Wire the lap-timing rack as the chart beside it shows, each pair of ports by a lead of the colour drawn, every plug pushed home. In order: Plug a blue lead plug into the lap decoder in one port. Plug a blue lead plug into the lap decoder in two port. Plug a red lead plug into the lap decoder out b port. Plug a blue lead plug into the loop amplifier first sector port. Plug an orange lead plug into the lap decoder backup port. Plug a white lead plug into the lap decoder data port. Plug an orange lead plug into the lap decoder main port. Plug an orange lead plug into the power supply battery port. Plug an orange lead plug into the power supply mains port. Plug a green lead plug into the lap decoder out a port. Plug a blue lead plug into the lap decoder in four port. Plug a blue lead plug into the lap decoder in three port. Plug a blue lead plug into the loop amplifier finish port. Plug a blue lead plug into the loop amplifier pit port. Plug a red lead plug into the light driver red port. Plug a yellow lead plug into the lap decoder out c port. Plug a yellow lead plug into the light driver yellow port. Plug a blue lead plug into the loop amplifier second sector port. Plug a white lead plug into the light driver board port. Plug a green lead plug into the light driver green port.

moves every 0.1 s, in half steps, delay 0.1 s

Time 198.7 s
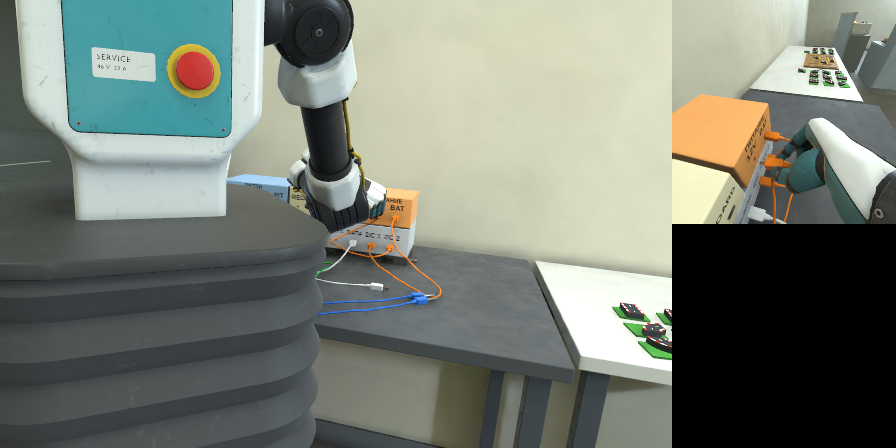C513 R531566546522581554593500462002t516533625i516555626m506545563r490543556l478542551e501541451

Rt501520493i504480492
R499496497t501516495i503484494
hold
hold
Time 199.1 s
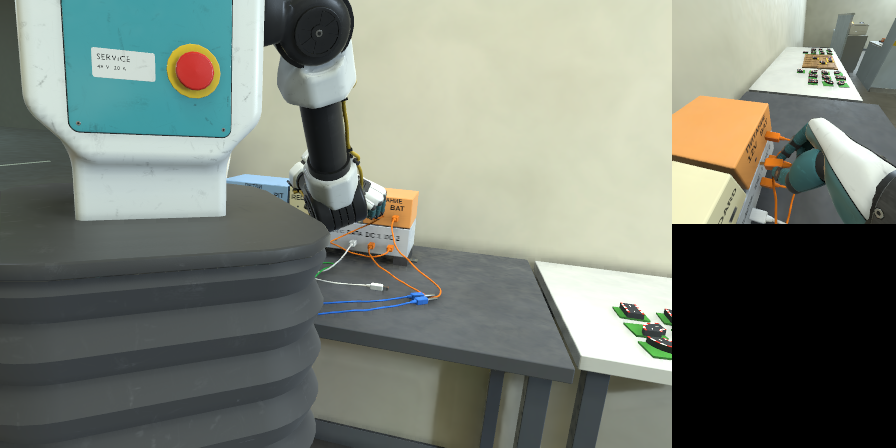C513 R531566546523581555592500462003t516532625i516556626m506545563r490543556l478542551e501541451

R497496496
R497494496
hold
hold
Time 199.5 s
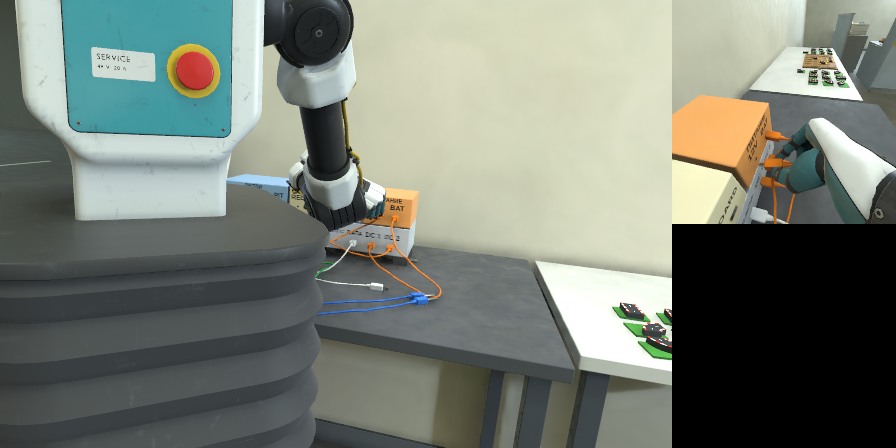C513 R530566547523581555592500462003t515532625i518556626m506545563r490543556l478542551e501541451

R499496497
R501496498503506499500
R503498499505518498500
R504498500506522497500
R503498504
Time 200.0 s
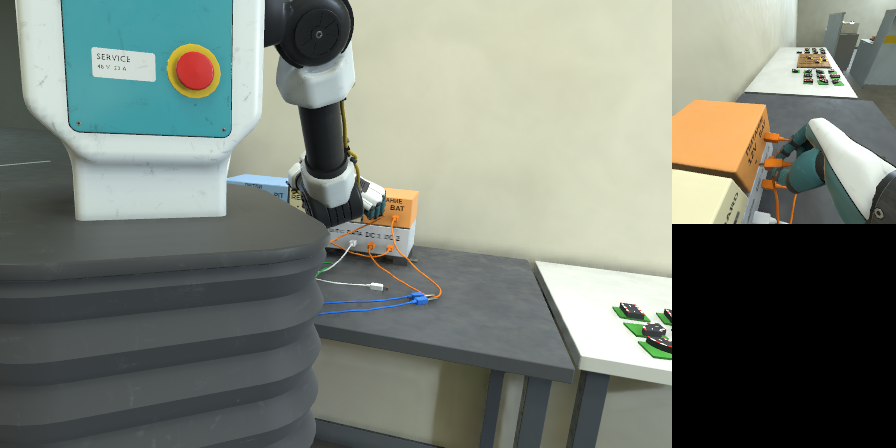C513 R531566547526580555590500457003t515532625i518556626m506545563r490543556l478542551e499540452

R503496506503504499500
R503496506
R502496505500504500500
R499496506500510500500
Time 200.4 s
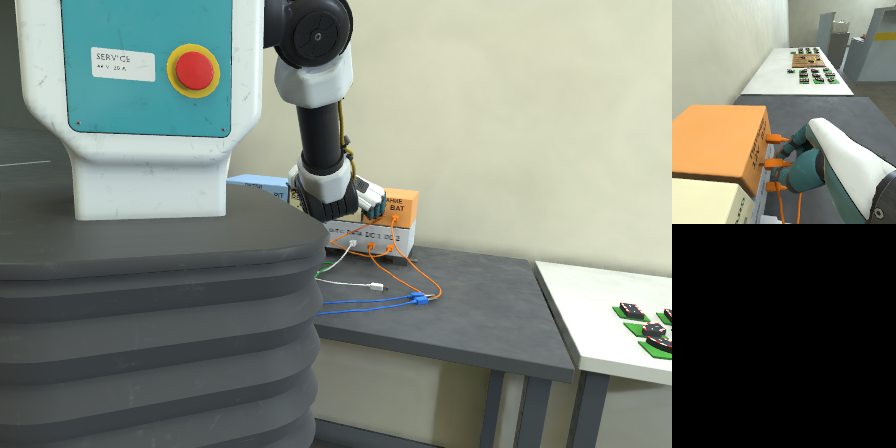C513 R532566548530578554587500451003t515532625i518556626m506545563r490543556l478542551e497539455

R496494507500510500500
Rt502519494i502481492
R496496503500502500500t503522493i503478491
Rt503524491i501475489
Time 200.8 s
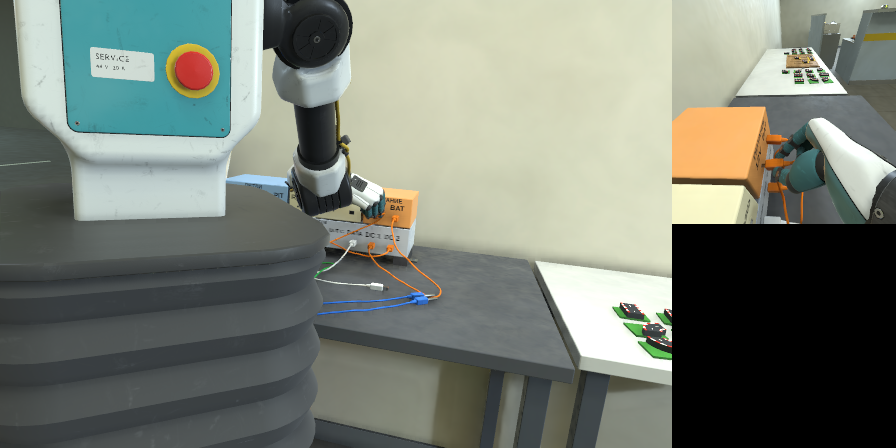C513 R532566549533579552584500446002t514534624i521556627m506545563r490543556l478542551e495536458

Rt504527490i502473487
Rt504523492i504477490
Rt505525490i505474488
Rt505528489i504471486
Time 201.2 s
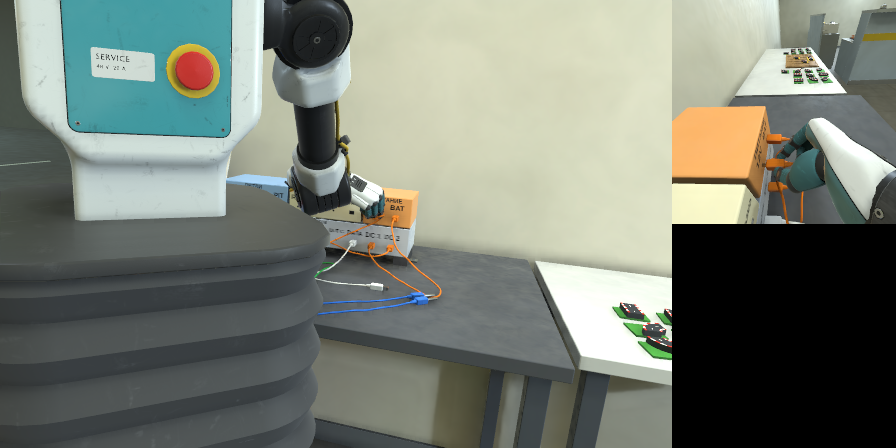C513 R532566550534579552584500446002t513534625i517556627m506545563r490543556l478542551e494535459

Rt506532486i506467483
R496496500503502499500t506531487i506468484
R495498502501506498500t506534484i506465481
R495498504500508500500i507465481
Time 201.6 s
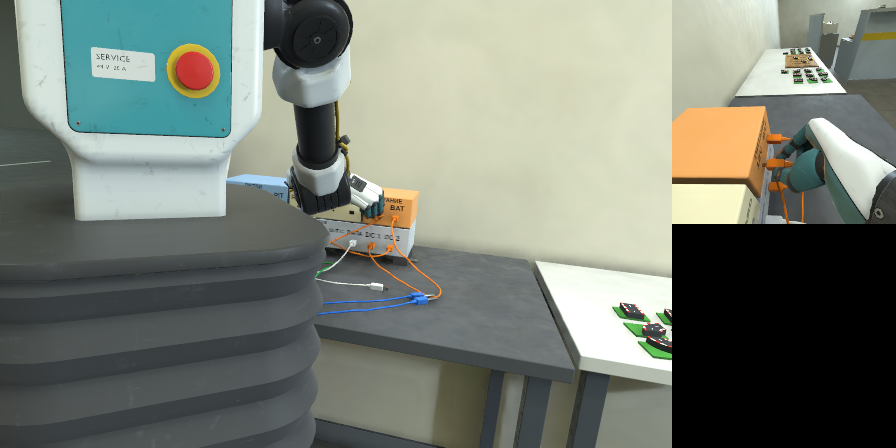C513 R532566550534578552584500445002t512534625i516556626m506545563r490543556l478542551e494535459

R498496508500508500500
R499496511502508501500
R500498513502508501500
R500498516500506500500
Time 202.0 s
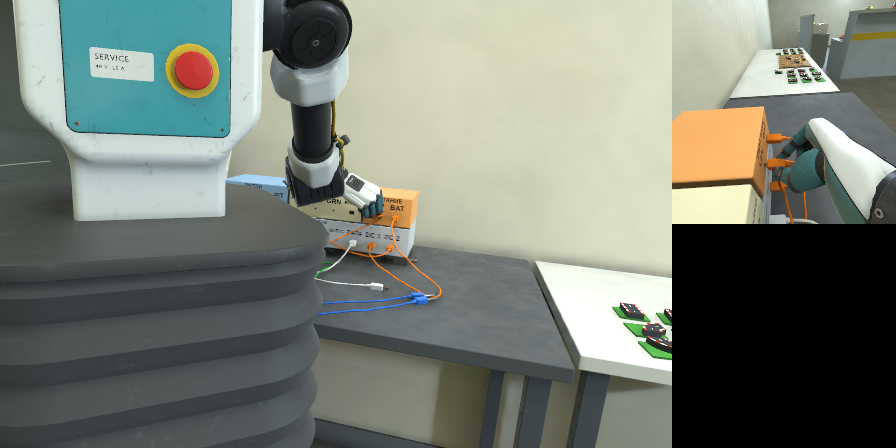C513 R532566551538578550580500440001t511535624i516557627m506545563r490543556l478542551e491532462

R500498516
R500498516502500501500
R501498514502502501500
R500498513
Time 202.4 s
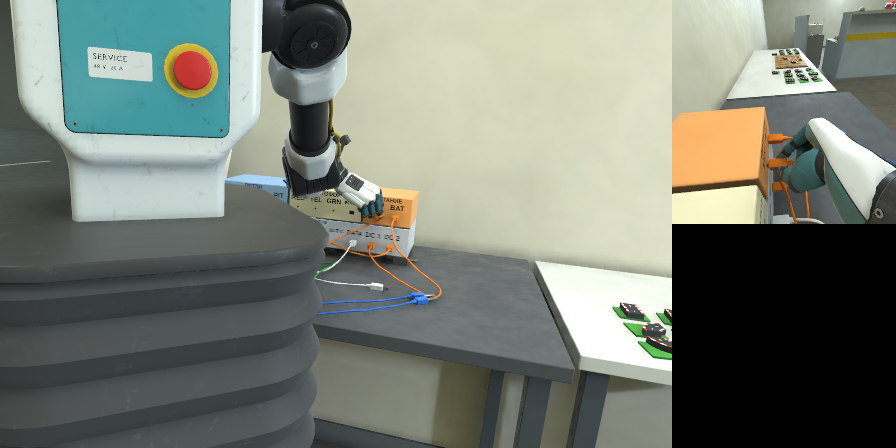C513 R532566552539578548578500437000t508537623i516558627m506545563r490543556l478542551e489529465

hold
hold
hold
hold
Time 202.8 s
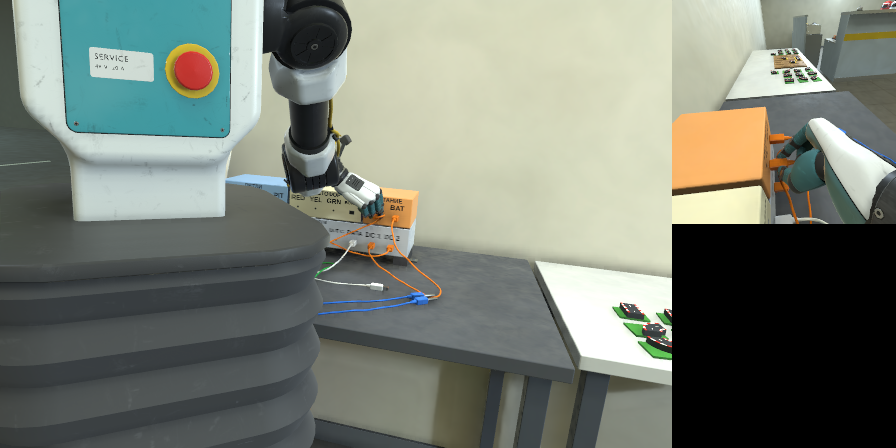C513 R532566552540578548577499436000t508537623i516558627m506545563r490543556l478542551e489527467

R497496501t510530487i507464482
R497496496t509522492i505472487m500500502r500499502l501499501
R499496497t507504499i501492496m500498504r500497504l501499503
R499496497t507491501i499511500m500499509r500498508l501497506
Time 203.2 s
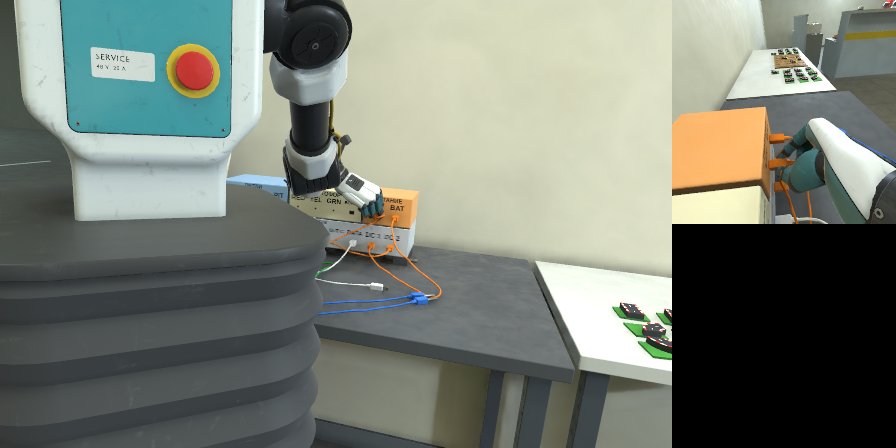C513 R532566552539578548578500437000t509536623i516557627m506545564r490542557l478542552e489528466

Rt506488501i499513499m500499505r500499505l501498506
Rt505488501i499511499m500500503
Rt501494500i499508498m500500502r500500502l500500502
Rt500499500l500500502
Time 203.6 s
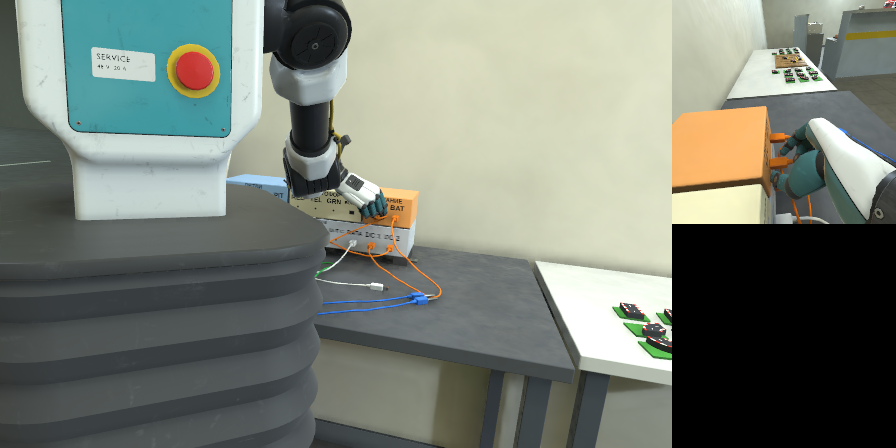C513 R532566553539578548578500437017t515524624i515569625m507543571r490540563l479539558e490529466

Rm500500502r500500502
Rm500500502r500500502
R500496496i500501501
R501494494t500501500i501500501
Ri501499501
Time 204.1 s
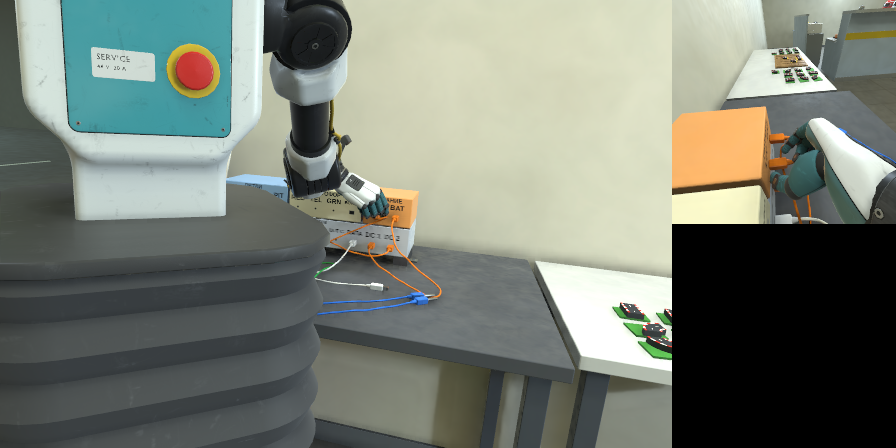C513 R532566552539578548578500437018t515524624i515572624m507543573r490540566l479539560e490529465

Ri500499501
Ri500499501
hold
R500494496500498500500
R496480482500492500500
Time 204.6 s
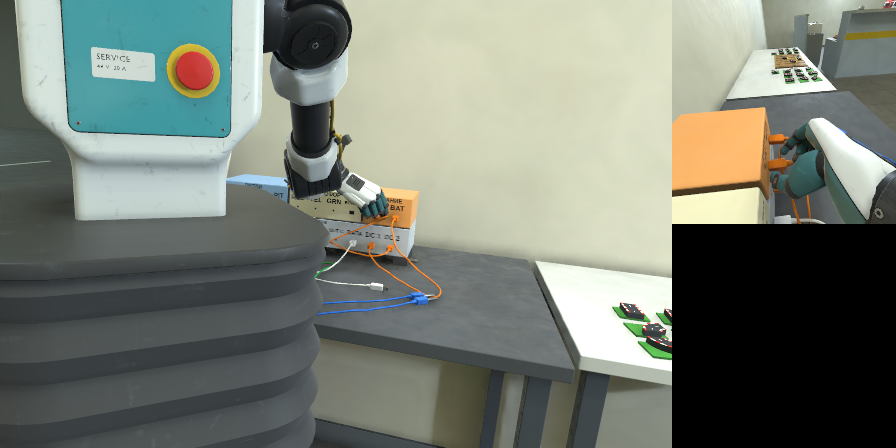C513 R532566552539578548578500437016t515525624i515569626m507543574r490540566l479539560e490529465

R493464467500486500500
R481458458500474500500i499500500
R461466463497458501500
R444480470495446502500i500499500
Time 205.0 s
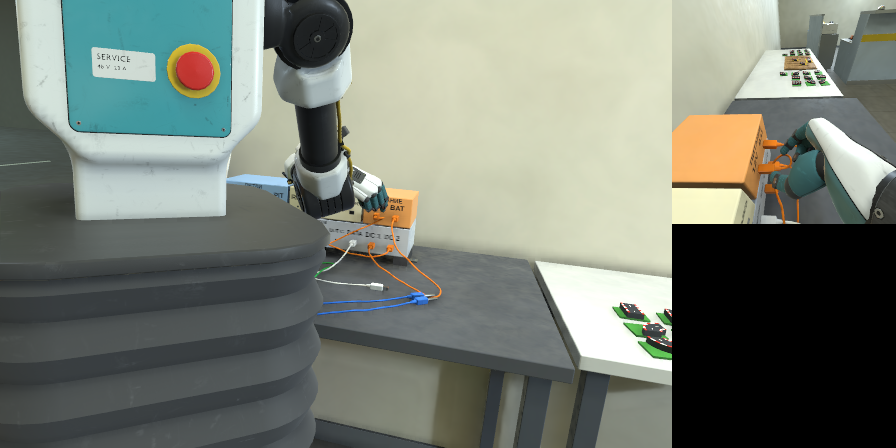C513 R529560546531579553586500449016t515525624i515569626m507543574r490540566l479539560e496537457

R436496479495440502500
R436510484495440502500
R440518486497440501500
R444520486497440501500
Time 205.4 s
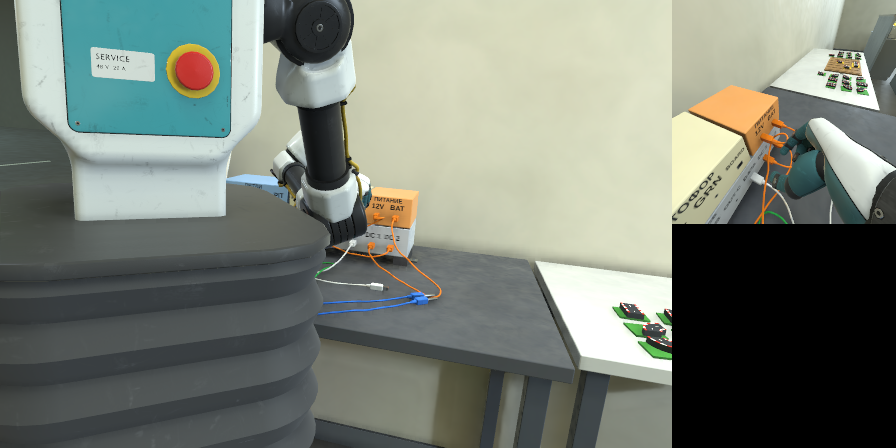C513 R517560543509581558599500484016t515525624i515569626m507543574r490540566l479539560e500546443

R449520484498440499500
R454518484500438500500
R461518484500438500500
R466518484500440500500
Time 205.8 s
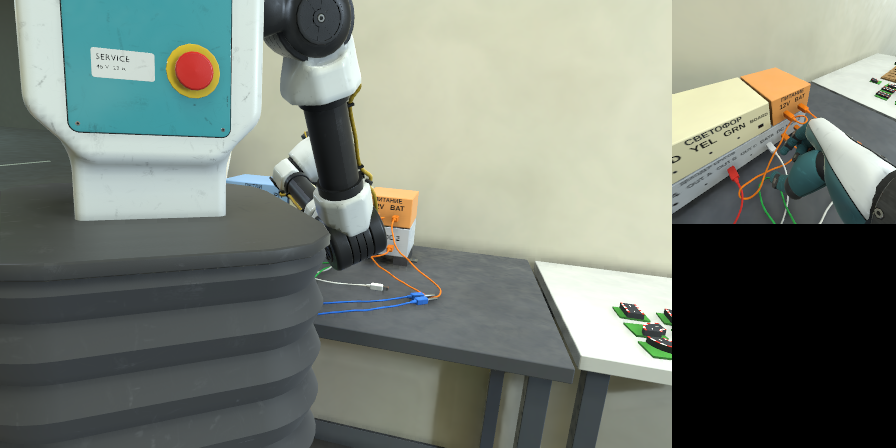C513 R505565540484582555596499528016t515525624i515569626m507543574r490540566l479539560e507551432

R471516482502440501500
R476514481503440504500
R482514479503438504500
R486514479503438504500
